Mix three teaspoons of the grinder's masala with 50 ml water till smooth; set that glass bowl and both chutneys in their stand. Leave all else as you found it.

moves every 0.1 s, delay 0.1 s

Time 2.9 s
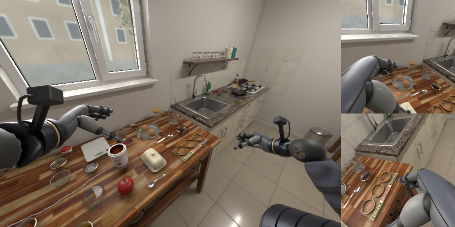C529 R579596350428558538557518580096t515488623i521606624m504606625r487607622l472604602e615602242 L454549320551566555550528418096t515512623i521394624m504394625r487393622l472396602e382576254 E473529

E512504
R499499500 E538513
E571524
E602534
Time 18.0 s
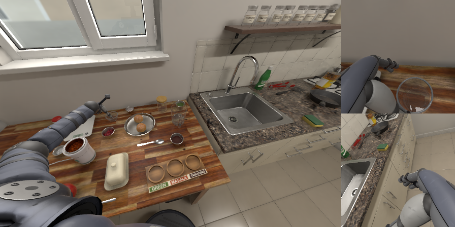C544 R642590265473558577596518520096t515488623i521606624m504606625r487607622l472604602e596596160 L380643402514594531573511433096t515512623i524395624m506394625r490460566l478461560e384587291 E516544

L504523507
L504525508
L504523509
L503519507
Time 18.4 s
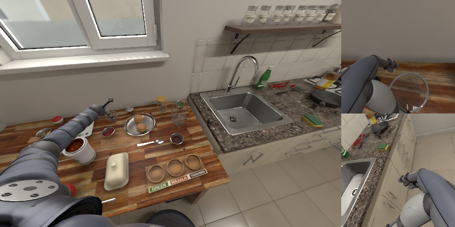C544 R642590265473558577596518520096t515488623i521606624m504606625r487607622l472604602e596596160 L382652405514594531573511433096t515512623i524395624m506394625r490460566l478461560e390592294 E516544

L502514505
L501509502
hold
hold
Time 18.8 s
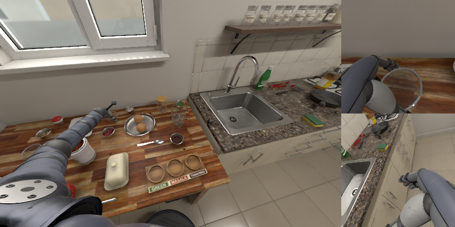C544 R642590265473558577596518520096t515488623i521606624m504606625r487607622l472604602e596596160 L383659407514594531573511433096t515512623i524395624m506394625r490460566l478461560e395595297 E516544

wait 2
Lt500495501i500508501m500505500
Lt500488501i500515501m500512500
Li500514500m500512500
Lt500497501i500499500m500512500
